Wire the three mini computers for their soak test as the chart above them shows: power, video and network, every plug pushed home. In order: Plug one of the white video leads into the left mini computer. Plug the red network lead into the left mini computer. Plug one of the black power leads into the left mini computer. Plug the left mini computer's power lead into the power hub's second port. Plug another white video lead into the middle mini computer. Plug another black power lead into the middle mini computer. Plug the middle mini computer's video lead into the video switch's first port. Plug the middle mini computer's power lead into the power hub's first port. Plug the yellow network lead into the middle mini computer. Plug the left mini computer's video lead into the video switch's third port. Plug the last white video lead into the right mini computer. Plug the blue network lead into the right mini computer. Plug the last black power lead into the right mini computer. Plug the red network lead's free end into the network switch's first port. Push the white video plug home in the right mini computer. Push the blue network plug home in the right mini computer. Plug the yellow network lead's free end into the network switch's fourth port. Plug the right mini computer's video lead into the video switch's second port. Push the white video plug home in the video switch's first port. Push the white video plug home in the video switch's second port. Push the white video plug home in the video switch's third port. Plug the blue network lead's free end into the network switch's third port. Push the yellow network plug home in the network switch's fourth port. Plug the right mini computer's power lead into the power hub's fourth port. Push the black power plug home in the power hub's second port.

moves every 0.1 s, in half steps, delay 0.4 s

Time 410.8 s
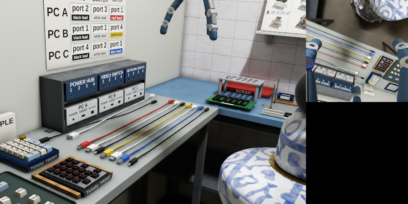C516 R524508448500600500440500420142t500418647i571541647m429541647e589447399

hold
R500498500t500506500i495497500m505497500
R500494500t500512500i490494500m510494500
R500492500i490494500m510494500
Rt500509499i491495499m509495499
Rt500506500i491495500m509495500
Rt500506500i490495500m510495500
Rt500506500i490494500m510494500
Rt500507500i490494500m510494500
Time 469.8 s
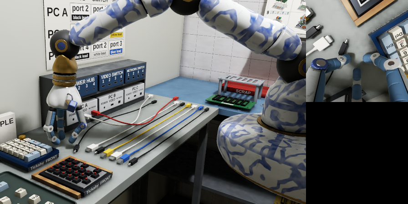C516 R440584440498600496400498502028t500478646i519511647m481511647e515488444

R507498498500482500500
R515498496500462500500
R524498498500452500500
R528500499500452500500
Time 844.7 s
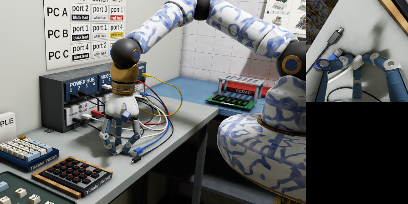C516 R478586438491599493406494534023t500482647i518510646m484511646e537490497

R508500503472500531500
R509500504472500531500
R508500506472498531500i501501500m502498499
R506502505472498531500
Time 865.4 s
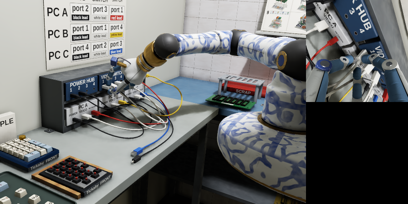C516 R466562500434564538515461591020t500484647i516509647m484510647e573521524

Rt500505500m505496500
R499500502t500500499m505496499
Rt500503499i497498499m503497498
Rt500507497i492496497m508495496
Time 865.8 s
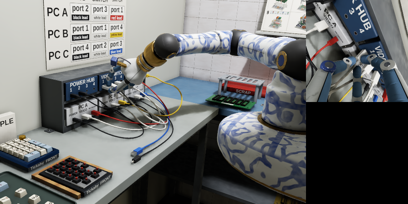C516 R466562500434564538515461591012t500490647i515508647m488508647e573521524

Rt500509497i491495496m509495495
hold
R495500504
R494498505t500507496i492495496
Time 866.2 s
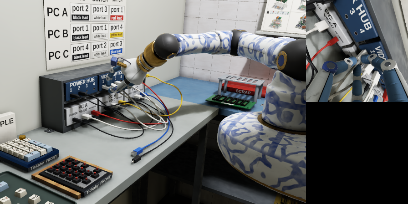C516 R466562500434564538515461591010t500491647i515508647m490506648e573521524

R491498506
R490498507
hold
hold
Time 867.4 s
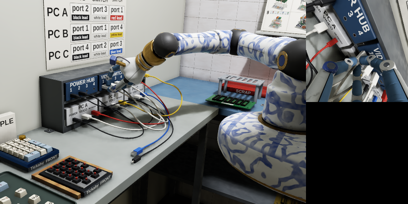C516 R465561500433564538515461591007t500492647i512507646m490506647e572520524

R488498509
hold
hold
hold
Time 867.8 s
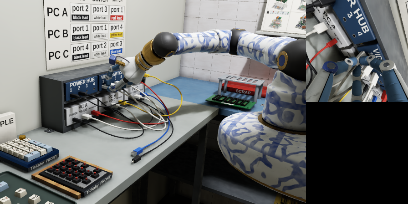C516 R465561500434564538515461591006t500492647i511507645m490506647e572520524

R488502506
R488504506
hold
R490506507
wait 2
R495504504
R499504502t500503498i498498499m506498497
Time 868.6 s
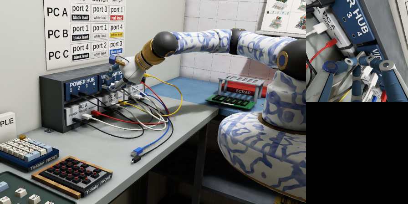C516 R465561500434564538515461591006t500492647i511507645m489505647e572520524

R500504500t500494499i503501500m498502498
R501504498t500488500i506503501m493505499
R505502496t500488500i507503501m492505500
R509500494i506503501m492504500
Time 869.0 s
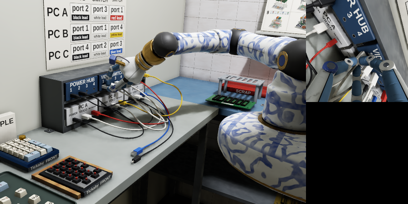C516 R465561500433564538515461591007t500492647i511507646m489505647e572520524

R512496494t500497500i503501501m493503501
R515494494
R511496496m496502501
Ri499500500
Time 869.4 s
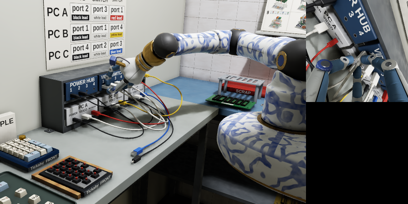C516 R465562500434564538515461591019t500482647i516509646m486509646e573520524

hold
Rm499500501
R500496500m500500501
R500488500m500499501
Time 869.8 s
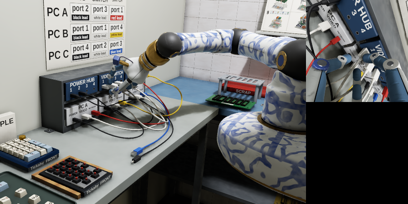C516 R468561499433564538515461591028t500479647i518510647m480512646e574520524

R502480501m501499500
R505474504m502499500
R507470510m502499499
R513472520e526490505
R518476529e534496505
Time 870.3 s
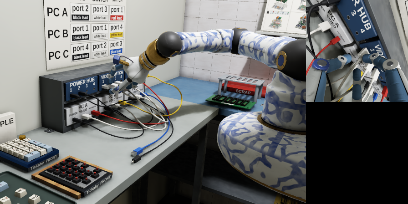C516 R468559499434564538515461591028t500479647i518510647m480511647e574518524

R520486530
R515492526
R509498514
hold
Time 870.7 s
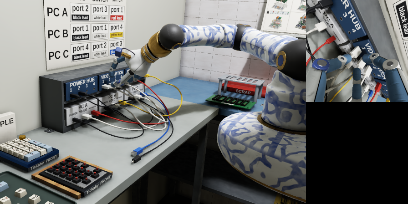C516 R470554501434564538515461591026t500479647i518510647m482510647e579516525

R500500500
hold
R499502502498500499500t500503500i497498500m502499500
R495508506494500491500t500505500i495497500m504498500
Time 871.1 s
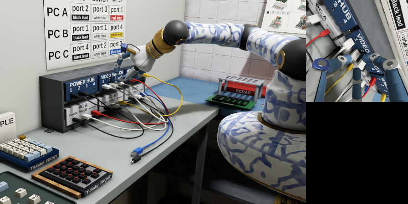C516 R473552506434564538515461591026t500479647i518511647m482510646e583516525

R492514511490500483500t500505500m504498500
R489516512489500482500t500502500i499499499m502499500e476498495
R490516510489500482500t500504498i494497497m505497498
R492516507494500488500t500501500i499499500m502499500
R496518505t500503498i495497498m504498498
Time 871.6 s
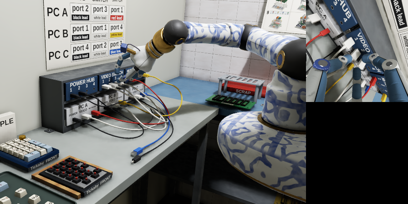C516 R472553506435566537514462592022t500481647i516509647m483510647e582515525

R498522503t500506497i492495496m507496496
R499518502t500500501i501501501m500500501
R500510500t500498502i504502502
R500504500
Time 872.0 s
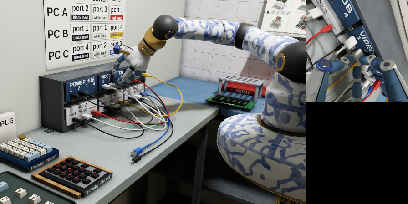C516 R470558508444576532510467594012t500485646i512507646m487507646e578515524

hold
Rm499501500
hold
R498500499
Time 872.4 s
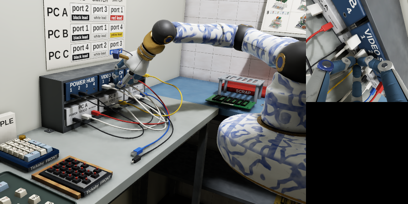C516 R470561509444576532510467594011t500486646i511506646m489506646e578517525

R494500498
R493498500
R494498501
R494498501
R493498502
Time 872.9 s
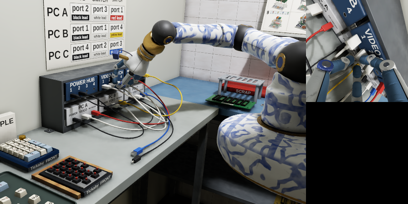C516 R470561509444576532510467594013t500485647i513507647m488507646e578517525

hold
R495498504
R494500505
hold
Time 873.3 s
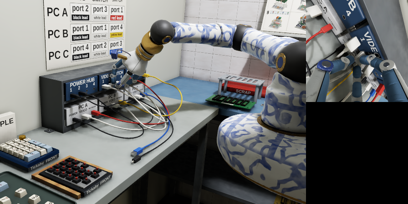C516 R469561509444576532510467594014t500485647i513507647m486507647e576516524

R495502504500500500500m504501500
hold
Rt500502499m505502500
hold
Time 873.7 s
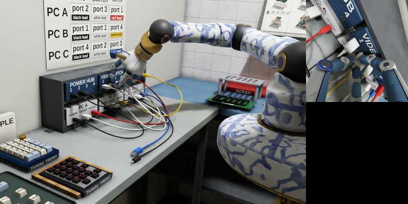C516 R468560509444576532510467594016t500484647i513507647m484507647e576516524

Ri498499500m504502499
R496500502t500501499i496498500m503501499
Rt500501500
R493498502i495498500m502501500
R493498502t500503498i497498498m506500498
R493498502t500507497i494497496m511498496
R492500504
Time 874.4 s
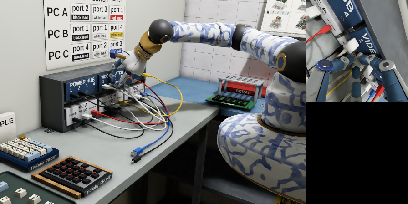C516 R468560509444577532510468594015t500484647i512507647m485506647e576516524

Ri495497497m511498496
R492502504t500507497i495497497m512497495
Rt500508497i495497497m513497495
R492502504t500509496i494496496m515496494
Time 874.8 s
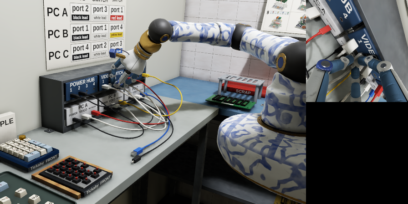C516 R468560509445577532510468594012t500485646i507504645m483506647e575516524

hold
Rt500510495i493496496m517495493
hold
R496504502t500509496i495497498m516496494
R501504498t500508496i496498498m514497494
R506506499t500507497i497498499m513497495
R507506500
R507506500t500506497i497498498m511496495
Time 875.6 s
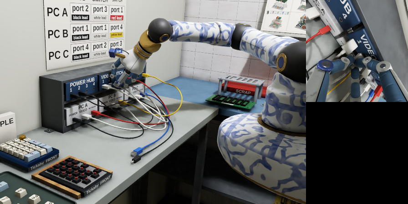C516 R468560509444577532510468594009t500486646i505503643m483505647e575516524

R507504500t500505498i497498498m509497496
Ri496498498
hold
hold
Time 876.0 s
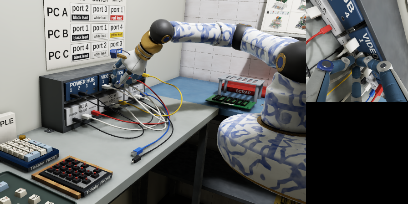C516 R469560509444576532510467594008t500487646i507503645m487506646e577516524

hold
R497500500
R497498498
R497496498
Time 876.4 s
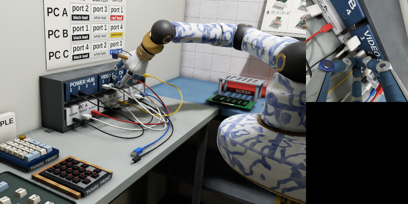C516 R469561509444576532510467594002t500489645i505502644m491505645e577516524

hold
R497498500t500502499
hold
hold
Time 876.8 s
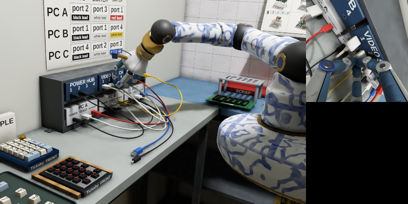C516 R469560508444577532510467594002t500489645i505502644m490505645e577516524

hold
Rt500501500i500501500m503499499
Rt500498501i504503502m500501501
R497502500t500496502i508505503m497503502
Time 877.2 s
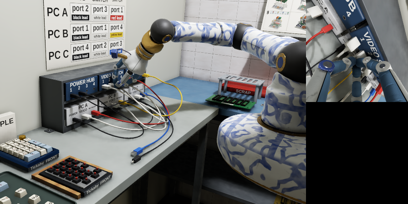C516 R469560508444577532510467594002t500489645i505502644m490505645e577515524

R497504500
R500508500t500496501m497503502
R500508500
R500506500
Re497512500
R499504502t500501500
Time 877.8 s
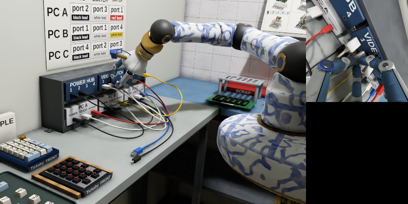C516 R469560508444576532510467594011t500486647i511507646m488506646e577516524

Ri501500501
hold
Rt500502500i499499501m503498500
Rt500505500i496497500m505497499
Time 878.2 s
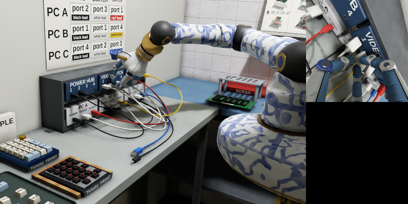C516 R469561508444576532510467594015t500484647i513508646m487508647e577517524

Rt500505500i495497500m506497499
Rt500500499i494497499m501499499
Rt500499499i493496499
Ri492496498
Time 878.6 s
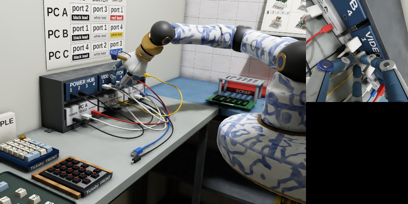C516 R469561508444576532510467594013t500486647i513507647m488507648e577517524

Ri492496498
Ri496498498m502500499
Rt500504498i495497496m507498497
Rt500506498i494496496m509496496
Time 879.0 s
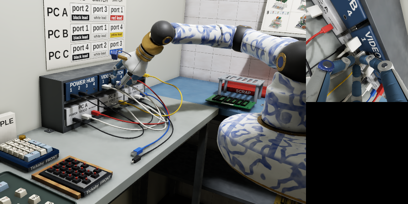C516 R469561508444576533510467594011t500486647i511506648m488506647e577517524

Rt500505498
hold
Rm507498497
hold
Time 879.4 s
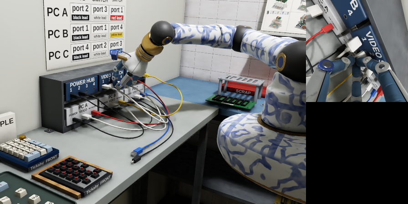C516 R469561508444576532510467594004t500488646i505503645m489505646e577517524

hold
R497500500t500502499i497499498m506498497
R497496500t500499500i502501500m502501499
R497494500t500495501i509505502m497504500
R498492499500500503500t500493501i511506502m495505501
R505494496504500511500t500493501m494505501
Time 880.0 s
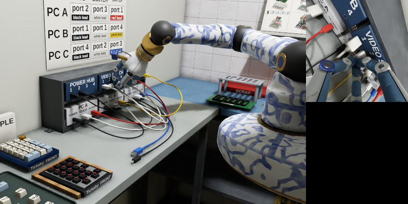C516 R469561508444576532510467594002t500489645i504502645m490504646e577517524

R512496497511500518500t500495501m495505502
R514498495514500525500t500499501m498502501
R509500494515500526500
R506500495510500517500t500501500m501499500
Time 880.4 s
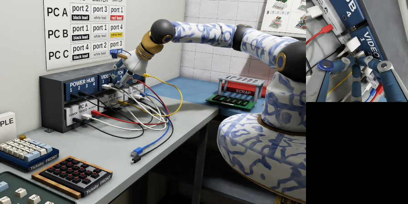C516 R469560508443575533510467594014t500484646i512507646m487507646e578517525

hold
R500500500502500501500
hold
hold
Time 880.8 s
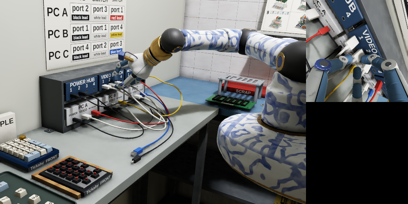C516 R471559507432561540517460590020t500482647i515509646m484510647e583521526

R500504500492500504500
R497508500487500508500
R499510502483500510500
R499510502486500509500
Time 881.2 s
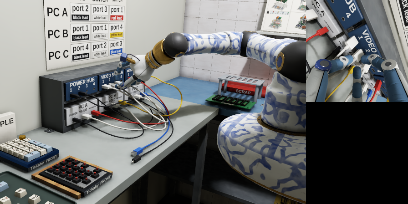C516 R471559507431560540517460590019t500482647i515509646m485509647e583522526

R499512502490500507500
R496510502
R496506502
hold
